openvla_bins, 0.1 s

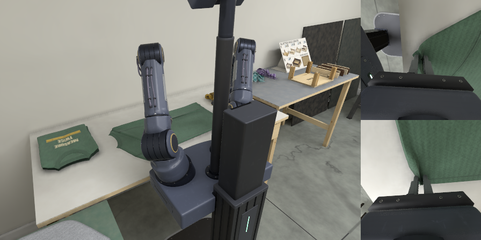R 282 4 1483, 2 87 50, -53 -41 74, 12. L -74 199 1167, 3 87 50, -53 -41 74, 13. Base. Camera 1589, -3 -86 -50

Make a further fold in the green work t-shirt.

128 128 128 128 128 128 21 128 128 129 128 128 128 20 128 128 128
